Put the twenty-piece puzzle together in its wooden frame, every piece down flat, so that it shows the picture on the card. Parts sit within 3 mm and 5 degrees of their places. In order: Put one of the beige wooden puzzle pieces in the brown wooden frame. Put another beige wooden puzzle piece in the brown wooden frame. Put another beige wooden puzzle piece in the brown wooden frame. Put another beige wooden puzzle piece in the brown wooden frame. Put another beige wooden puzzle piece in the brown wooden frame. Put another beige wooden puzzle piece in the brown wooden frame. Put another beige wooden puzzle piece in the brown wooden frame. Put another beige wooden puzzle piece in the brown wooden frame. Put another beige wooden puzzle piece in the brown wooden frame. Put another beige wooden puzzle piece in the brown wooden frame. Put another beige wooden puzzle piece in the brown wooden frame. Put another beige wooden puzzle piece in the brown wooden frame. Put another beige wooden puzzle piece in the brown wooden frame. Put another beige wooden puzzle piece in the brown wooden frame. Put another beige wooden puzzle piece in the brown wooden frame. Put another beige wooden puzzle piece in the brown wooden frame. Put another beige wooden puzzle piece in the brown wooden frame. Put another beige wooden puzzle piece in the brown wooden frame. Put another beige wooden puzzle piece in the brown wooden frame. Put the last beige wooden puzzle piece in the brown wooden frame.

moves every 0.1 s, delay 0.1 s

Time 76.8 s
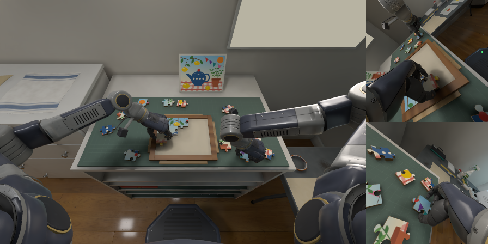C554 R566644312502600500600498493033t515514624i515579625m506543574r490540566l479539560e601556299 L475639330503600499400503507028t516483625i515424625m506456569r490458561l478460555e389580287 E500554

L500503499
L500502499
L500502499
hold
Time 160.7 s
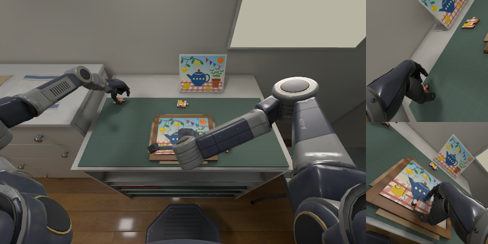C554 R500639318500600503504497600028t515517625i516576625m507543568r490541561l478540555e570568315 L420635387502600502455503411032t515486625i515421625m506457574r490460566l478461559e388565290 E500554

L479505514500481501500
L486506509500487501500
L492505505500492501500
R501499499500501500500 L495504503500495501500
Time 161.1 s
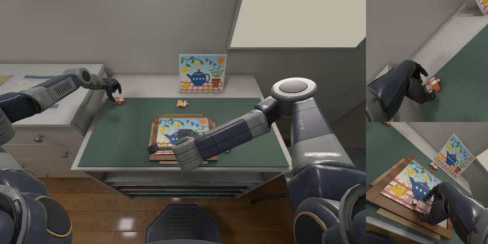C554 R499639318500600503504497600028t515517625i516576625m507543568r490541561l478540555e569568315 L411638393501600502480503402032t515486625i515421625m506457574r490460566l478461559e391563293 E500554

L498502501
L500501499501499501500
L501500499
L501499499500500500500
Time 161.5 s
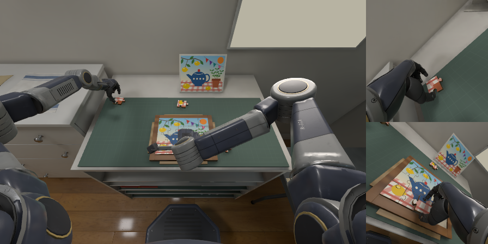C554 R499639318500600503504497600028t515517625i516576625m507543568r490541561l478540555e569568315 L409639394500600503483503401032t515486625i515421625m506457574r490460566l478461559e391563294 E500554

hold
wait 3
R502500499 L502499499
R503500499 L503499499
hold
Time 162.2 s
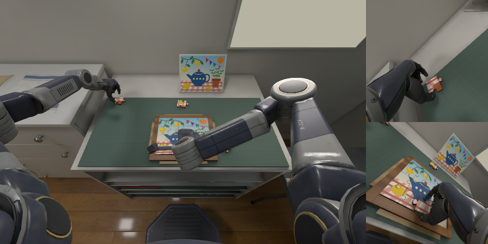C554 R500639318500600503504497600028t515517625i516576625m507543568r490541561l478540555e569568315 L410639394501600503483503401032t515486625i515421625m506457574r490460566l478461559e392563294 E500554

L502498498
hold
hold
L501499499
